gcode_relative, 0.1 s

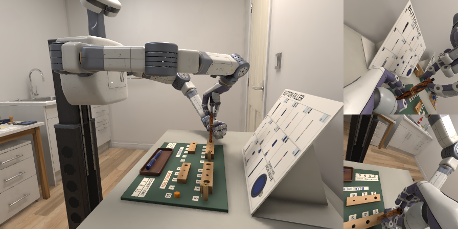R 546 28 964, -2 1 -100, -76 65 2, 21, tips 15 29 125, 24 65 125, 7 65 125, -10 40 66, -22 40 59. L 549 33 887, -39 -92 1, -92 39 8, 9, tips 14 -34 124, 23 -57 126, 5 -58 125, -10 -43 56, -22 -41 51. Base. Camera 570 -825 1121, -22 96 -18, 97 22 -3

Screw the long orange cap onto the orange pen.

T1 G91 G1 X-0.8 Y0.1 Z0.3 A0.4 B-0.1 C10.5 S20.7
T2 G91 G1 X0.0 Y0.0 Z0.0 A0.0 B0.0 C0.0 S0.0
